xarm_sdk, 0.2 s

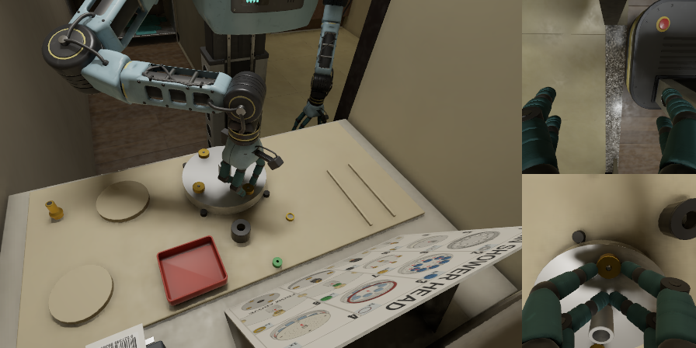R 415 -181 858, 0 0 -100, 50 -87 0, 24, tips 17 -19 131, 19 20 131, -19 7 127, -19 -7 127. L 0 310 578, 0 0 -100, 0 -100 0, 112, tips 19 66 131, 19 -66 131, -19 -66 131, -19 66 131. Base. Camera 818 -359 1358, -60 33 -73, 41 91 8
right.set_servo_cartesian([414.6, -181.4, 858.0, 179.9, -0.1, 30.1])
right.set_gripper_position(179)
right.move_thumb(17.2, -19.4, 130.5)
right.move_index(18.6, 20.4, 131.1)
right.move_middle(-18.6, 6.6, 127.0)
right.move_ring(-18.6, -6.8, 126.8)
left.set_servo_cartesian([-0.1, 310.2, 577.6, 180.0, 0.1, 0.0])
left.set_gripper_position(850)
left.move_thumb(18.6, 66.1, 131.0)
left.move_index(18.6, -66.1, 131.0)
left.move_middle(-18.6, -66.1, 131.0)
left.move_ring(-18.6, 66.1, 131.0)
base.move(0.0, 0.0, 0.0)

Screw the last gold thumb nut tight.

right.set_servo_cartesian([415.2, -181.3, 883.6, 179.9, -0.1, 29.8])
right.set_gripper_position(192)
right.move_thumb(17.2, -20.4, 129.5)
right.move_index(18.6, 22.4, 130.1)
right.move_middle(-18.6, 8.6, 126.0)
right.move_ring(-18.6, -8.8, 125.8)
left.set_servo_cartesian([0.0, 310.0, 577.7, 180.0, 0.1, 0.0])
base.move(0.1, 0.0, 0.0)
